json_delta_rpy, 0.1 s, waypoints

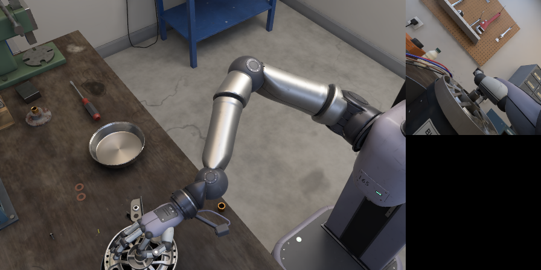R 682 -148 997, 69 7 -72, 72 -2 69, 0, tips 46 77 57, 17 39 101, 3 90 105, -11 90 102. Camera 736 167 1723, -35 -52 -77, -81 58 -2

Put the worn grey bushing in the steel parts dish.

{"arm": {"position": {"x": 0.6, "y": 0.2, "z": 8.0}, "rotation": {"roll": -0.2, "pitch": -0.5, "yaw": 0.0}, "thumb": {"thumb_x": 0.1, "thumb_y": -0.1, "thumb_z": 0.0}, "index": {"index_x": -1.0, "index_y": -3.0, "index_z": -1.0}}}
